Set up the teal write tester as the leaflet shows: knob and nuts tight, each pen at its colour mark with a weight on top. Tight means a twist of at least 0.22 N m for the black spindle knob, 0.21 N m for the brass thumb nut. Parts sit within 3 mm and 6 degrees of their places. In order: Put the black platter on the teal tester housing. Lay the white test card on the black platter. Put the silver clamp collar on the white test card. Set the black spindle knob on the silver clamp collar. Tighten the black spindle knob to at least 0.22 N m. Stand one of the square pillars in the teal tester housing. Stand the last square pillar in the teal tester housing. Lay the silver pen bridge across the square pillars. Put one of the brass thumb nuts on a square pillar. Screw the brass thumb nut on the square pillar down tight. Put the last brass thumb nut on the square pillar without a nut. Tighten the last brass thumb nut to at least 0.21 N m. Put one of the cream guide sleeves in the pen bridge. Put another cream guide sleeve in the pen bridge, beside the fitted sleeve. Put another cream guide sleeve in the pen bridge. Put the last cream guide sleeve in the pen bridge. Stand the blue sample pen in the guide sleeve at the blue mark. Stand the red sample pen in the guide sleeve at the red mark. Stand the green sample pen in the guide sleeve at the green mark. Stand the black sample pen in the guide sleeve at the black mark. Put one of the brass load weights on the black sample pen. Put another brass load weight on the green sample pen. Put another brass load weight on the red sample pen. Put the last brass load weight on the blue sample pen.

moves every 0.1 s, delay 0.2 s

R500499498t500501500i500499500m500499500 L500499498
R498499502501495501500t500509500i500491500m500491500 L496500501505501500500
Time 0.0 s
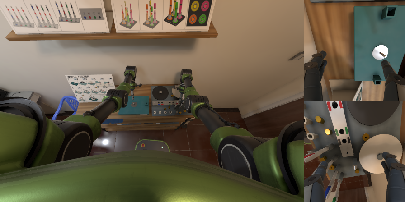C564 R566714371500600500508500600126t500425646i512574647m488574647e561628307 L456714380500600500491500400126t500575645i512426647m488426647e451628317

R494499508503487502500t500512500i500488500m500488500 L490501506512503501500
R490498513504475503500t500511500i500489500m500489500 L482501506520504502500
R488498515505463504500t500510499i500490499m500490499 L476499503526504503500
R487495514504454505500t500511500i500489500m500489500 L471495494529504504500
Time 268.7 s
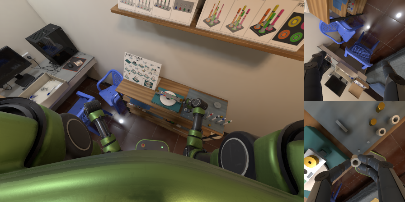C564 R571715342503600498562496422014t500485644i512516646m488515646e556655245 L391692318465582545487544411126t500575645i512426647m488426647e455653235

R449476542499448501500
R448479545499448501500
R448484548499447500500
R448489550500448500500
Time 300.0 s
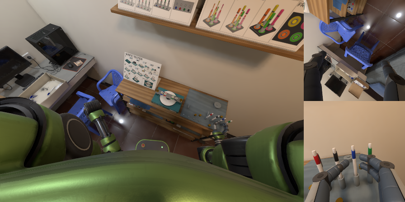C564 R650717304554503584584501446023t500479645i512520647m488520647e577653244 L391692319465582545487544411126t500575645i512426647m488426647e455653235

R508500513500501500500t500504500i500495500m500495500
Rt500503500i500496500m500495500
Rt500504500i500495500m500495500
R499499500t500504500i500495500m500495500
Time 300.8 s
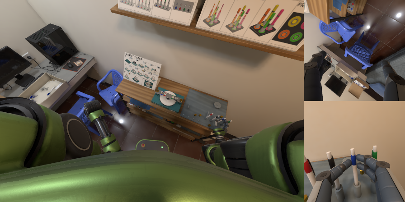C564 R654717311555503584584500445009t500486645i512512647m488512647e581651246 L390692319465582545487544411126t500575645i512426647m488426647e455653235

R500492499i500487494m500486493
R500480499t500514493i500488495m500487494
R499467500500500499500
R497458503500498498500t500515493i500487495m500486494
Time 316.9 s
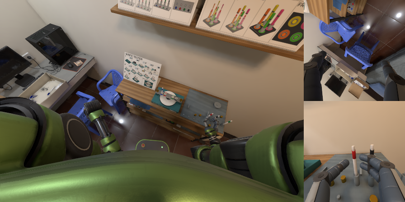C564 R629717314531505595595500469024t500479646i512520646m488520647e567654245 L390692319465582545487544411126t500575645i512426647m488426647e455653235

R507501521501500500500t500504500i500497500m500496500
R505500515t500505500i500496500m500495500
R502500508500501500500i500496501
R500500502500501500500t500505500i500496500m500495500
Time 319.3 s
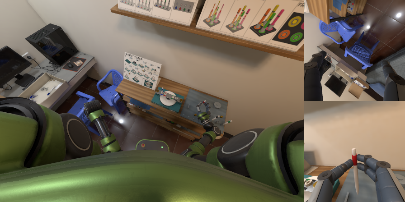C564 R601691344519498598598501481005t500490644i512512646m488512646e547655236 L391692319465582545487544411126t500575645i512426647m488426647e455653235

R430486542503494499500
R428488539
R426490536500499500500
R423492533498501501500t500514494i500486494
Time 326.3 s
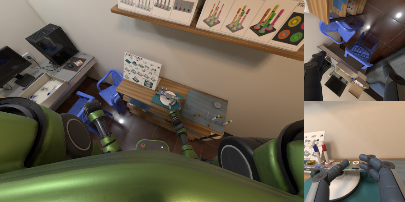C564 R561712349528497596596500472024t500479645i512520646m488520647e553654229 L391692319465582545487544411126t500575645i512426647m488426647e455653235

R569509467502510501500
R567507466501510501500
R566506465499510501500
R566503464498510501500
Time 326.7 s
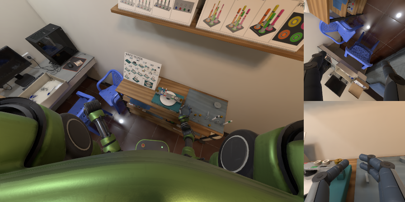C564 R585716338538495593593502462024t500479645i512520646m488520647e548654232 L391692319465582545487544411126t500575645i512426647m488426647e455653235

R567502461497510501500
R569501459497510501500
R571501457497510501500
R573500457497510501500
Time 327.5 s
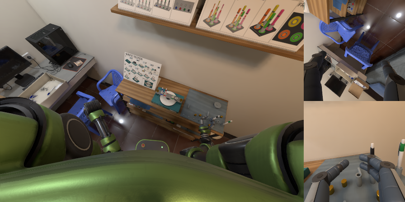C564 R634717309556501583583501444024t500479645i512520646m488520647e555655243 L391692319465582545487544411126t500575645i512426647m488426647e455653235

R572498469497508502500
R560498477497507501500
R541498486
R522499493
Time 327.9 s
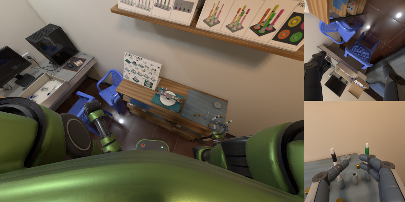C564 R656717300563505577578501437024t500479645i512520646m488520647e572654243 L390692319465582545487544411126t500575645i512426647m488426647e454653236

hold
R501499498
hold
hold
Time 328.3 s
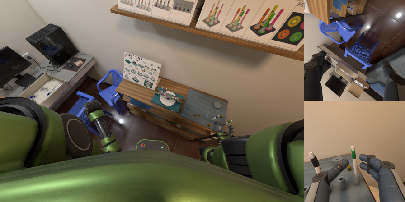C564 R660717299564506577577500436024t500479645i512520646m488520647e577653243 L390692319465582545487544411126t500575645i512426647m488426647e454653235

hold
hold
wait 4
R504500507501501499500
R508501514501501498500t500502500i500498500m500498500
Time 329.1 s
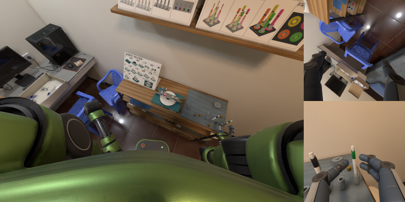C564 R660717298564506577577500436024t500479645i512520646m488520647e577653243 L390692319465582545487544411126t500575645i512426647m488426647e455653235

R513501518t500503499i500497499m500497499
R513501518t500502500i500497500m500497500
R510500512t500504500i500496500m500495500
R505500506500501500500t500503501
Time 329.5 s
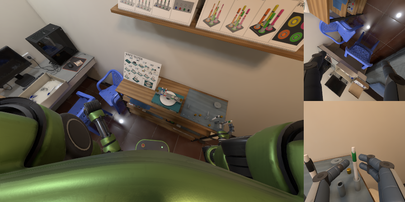C564 R664717304565504576576499435020t500481645i512518646m488517646e583651245 L390692319465582545487544411126t500575645i512426647m488426647e454653235

Rt500503500i500496500m500496500
R499499500t500504500i500496500m500495500
Rt500504500i500496500
Rt500504500i500496500
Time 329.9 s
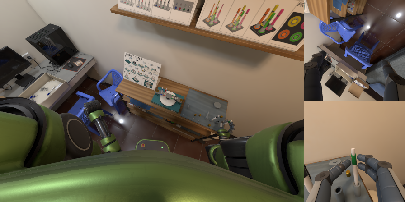C564 R665717305566504575575499434012t500484645i512514646m488513646e585650246 L390692319465582545487544411126t500575645i512426647m488426647e454653235

Rt500503499i500498499m500497499
Rt500511494i500492496m500490495
Rt500519490i500486493m500484492
Rt500517491i500487494m500485493
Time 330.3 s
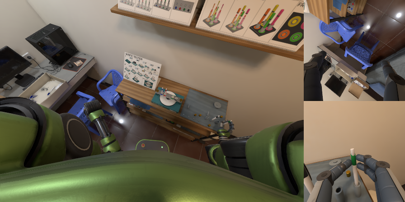C564 R665717305566504575575499434008t500487645i512511646m488511647e585650246 L390692319465582545487544411126t500575645i512426647m488426647e454653235

R498499499t500517492i500486494m500484493
Rt500518491i500485494m500483492
Rt500519491i500485493m500482492
hold
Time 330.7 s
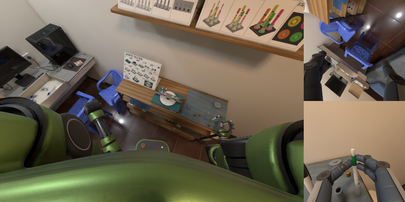C564 R665717305566504575575499434005t500488644i512510645m488511646e585650246 L390692319465582545487544411126t500575645i512426647m488426647e454653235

hold
R499487500
R499474500
R498461502500499499500
R495455507500495497500
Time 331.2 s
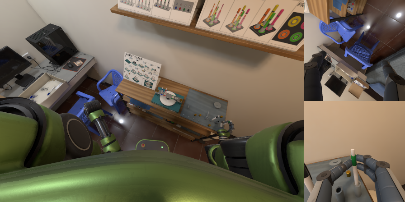C564 R665715305566504575576499434005t500488644i512510645m488511646e580652245 L390692319465582545487544411126t500575645i512426647m488426647e454653235

R486458520499483490500
R477465535497470483500
R471475547495460476500
R467483553494455473500
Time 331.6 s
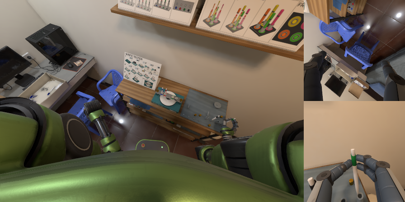C564 R662702310557501582582494443005t500488644i512510645m488510646e574653245 L391692319465582545487544411126t500575645i512426647m488426647e455653235

R466489553494453470500
R465493551494452469500
R466496546494452469500
R467499541494452469500
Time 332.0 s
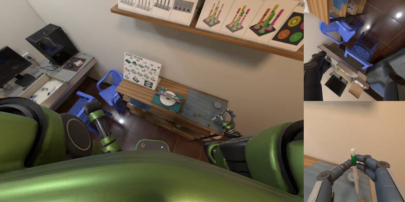C564 R650696327511497599592463489005t500488644i512510645m488510646e590648253 L390692319465582545487544411126t500575645i512426647m488426647e454653235

R469500534494452470500
R469501528493451471500
R469500523492451472500
R469499519491451472500
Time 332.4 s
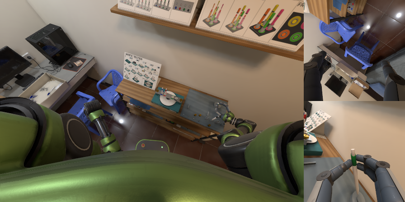C564 R637697342452512587561433542005t500488644i512510645m488510646e607635268 L390692318465582545487544411126t500575645i512426647m488426647e454653235

R468498516490450473500t500518492i500485494
R467497514490450474500
R467496513489450475500
R467495513489450476500
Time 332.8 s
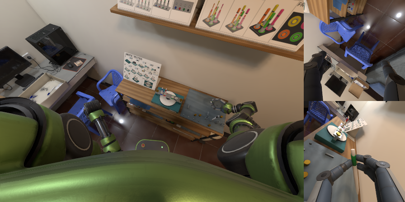C564 R627698346423536553513427567005t500488644i512510645m488510646e610623286 L390692318465582545487544411126t500575645i512426647m488426647e454653235

R467494512488450476500
R465494512488450477500t500517492i500486494m500484493
R464492511487450478500
R463491511485450478500t500516492i500487494
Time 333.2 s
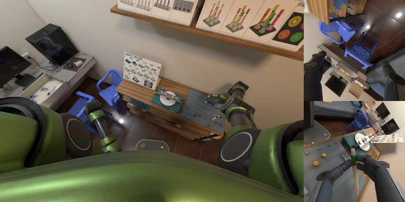C564 R615697350424564493447444563005t500488644i512510646m488510646e600619301 L390692318465582545487544411126t500575645i512426647m488426647e454653235

R462490510484450478500
R461490510484451477500t500516493
R460489509485451477500
R459489509485451477500
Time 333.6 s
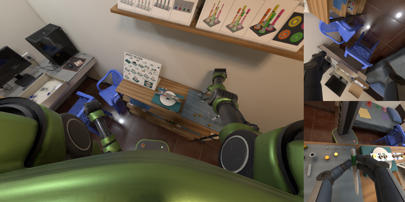C564 R606695352454573450412467533005t500488644i512510646m488510646e582617312 L390692318465582545487544411126t500575645i512426647m488426647e455653234

R459489508486451477500
R459490509487451477500
R459491508488451476500
R459491508489450476500
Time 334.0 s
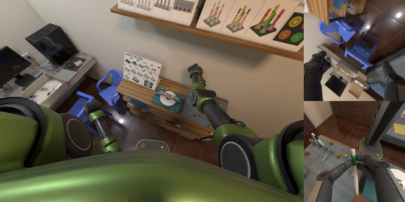C564 R592692356517566427403497474005t500488644i512510646m488510646e560625311 L391692318465582545487544411126t500575645i512426647m488426647e455653234

R459492508490450476500
R459492507491449477500
R460493507492449478500
R461493506494448479500
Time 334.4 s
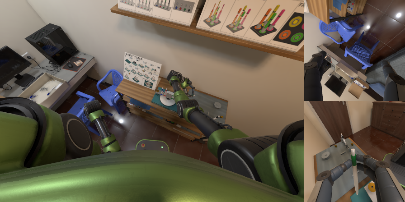C564 R580688360571545447435514425005t500488644i512510646m488510646e545637296 L391692318465582545487544411126t500575645i512426647m488426647e455653234

R462493506495448479500
R463494505496447480500
R464494504496447481500
R466494504496447482500
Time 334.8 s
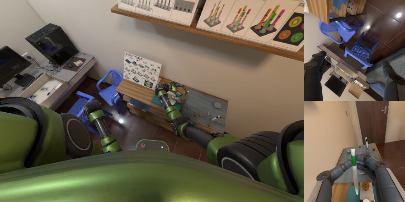C564 R567685364597522497493517402005t500488644i512510646m488510646e543649272 L391692318465582545487544411126t500575645i512426647m488426647e455653235

R467494504496447484500
R470494504496449486500
R475495502496457489500
R481497500496467491500
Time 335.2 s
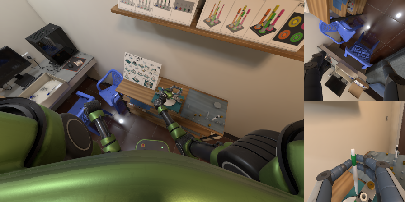C564 R555683368585505553553508415005t500488644i512510646m488510646e552655249 L391692318465582545487544411126t500575645i512426647m488426647e455653235

R489499500497480495500
hold
hold
hold
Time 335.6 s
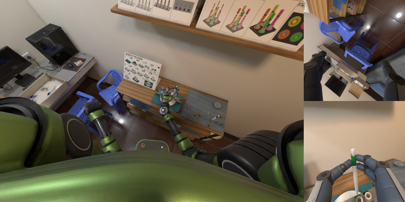C564 R549682369566502575575500434005t500488644i512510646m488510646e557655239 L391692319465582545487544411126t500575645i512426647m488426647e455653235

hold
R501499498500500500500
hold
hold
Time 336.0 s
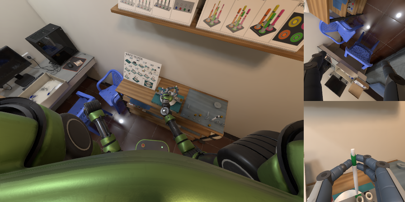C564 R549682369565502576576500435005t500488644i512510646m488510646e557655239 L391692318465582545487544411126t500575645i512426647m488426647e455653235

hold
hold
hold
R501499499
R502499499
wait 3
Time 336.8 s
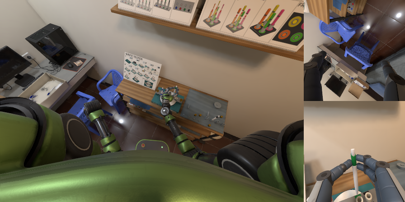C564 R550682369565502576576500435005t500488644i512510646m488510646e557655238 L391692318465582545487544411126t500575645i512426647m488426647e455653235

hold
R500500499
Rt500515494
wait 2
R502508499501500499500
R503518499502500498500
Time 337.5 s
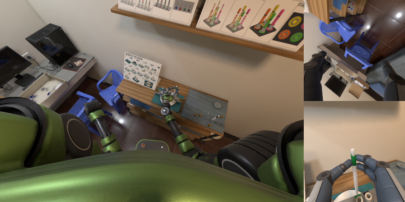C564 R550682369565502576576500435006t500487644i512510646m488510646e557655238 L391692318465582545487544411126t500575645i512426647m488426647e455653235

R504527499
R503531499501500498500t500515493m500486493
R502534499i500488495
R501533499
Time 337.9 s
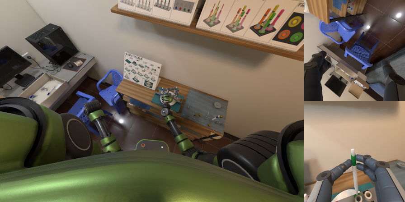C564 R551688369565499576576500435006t500487644i512510646m488510646e556655241 L391692318465582545487544411126t500575645i512426647m488426647e455653235

R500530499
R500525498
R500521498
R499518498
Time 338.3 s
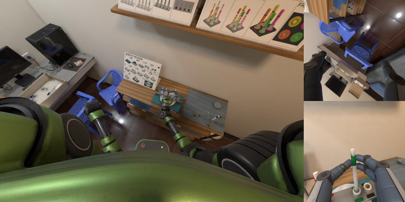C564 R551699369565498576576499435006t500488644i512510646m488510646e554655247 L391692318465582545487544411126t500575645i512426647m488426647e455653235

R499511498
hold
hold
hold
